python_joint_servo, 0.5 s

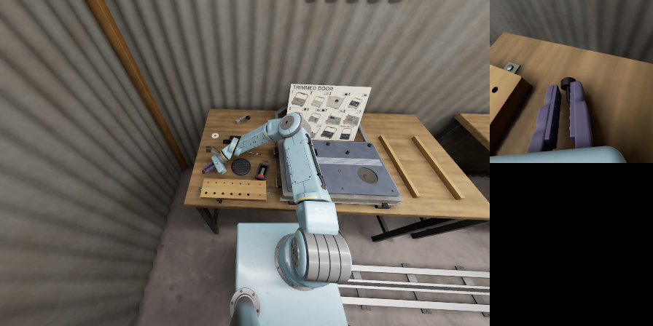R joints 4 81 47 89 17 45 39, 479 387 22, -42 81 -41, 89 46 1, 12. Torso joints 564. Base. Head 0 55. Camera 12 185 741, 57 0 -82, 0 -100 0
arm.servo_j([0.068, 1.418, 0.818, 1.550, 0.293, 0.778, 0.684])
arm.gripper.move(0.012)
torso.move(0.564)
base.move(0.000, 0.000, 0.000)
head.move(0.000, 0.961)

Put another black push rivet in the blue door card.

arm.servo_j([-0.046, 1.211, 0.703, 1.628, 0.299, 0.645, 0.893])
arm.gripper.move(0.022)
